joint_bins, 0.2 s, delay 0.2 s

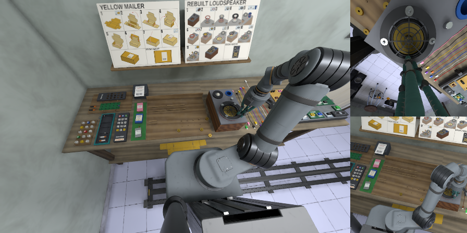R joints 75 -46 21 118 -13 49 -129, 376 -303 984, -1 0 -100, 100 -5 -1, 16. Torso joints 796. Base. Camera 8 162 1615, 52 -5 -85, -10 -100 0

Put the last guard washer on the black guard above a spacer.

128 128 128 128 128 128 128 62 128 128 128 128
